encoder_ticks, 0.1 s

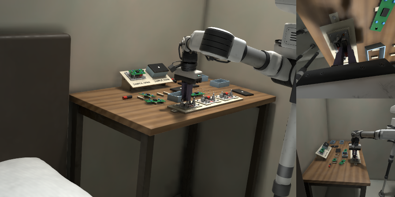R joints -80 106 92 125 75 78 -134, 616 101 47, -1 -5 -100, 100 0 -1, 13. Torso joints 528. Base. Camera -402 1391 480, 67 -70 -27, -70 -71 9
1143,3255,3089,3469,2905,2936,526,13,528,0,0,2048

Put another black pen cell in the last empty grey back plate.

1145,3251,3097,3469,2911,2932,526,0,528,0,0,2048
